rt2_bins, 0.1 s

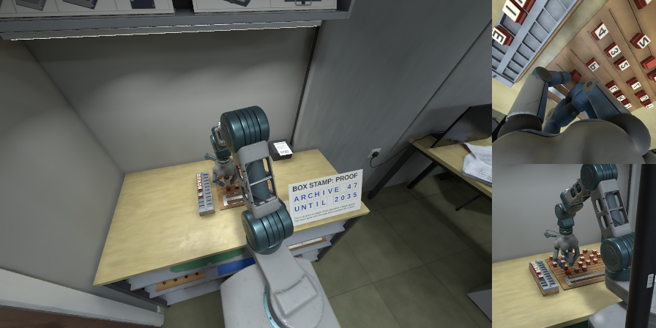R 575 103 64, 0 0 -100, 3 -100 0, 21, tips 0 -20 157, -23 0 97, 0 20 158, 15 0 129. Base. Camera 19 143 753, 68 -17 -71, -24 -97 0

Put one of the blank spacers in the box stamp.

0 128 127 126 128 128 128 222 128 128 128 128 128 128 128 128 128 128 128 128 128 128 128
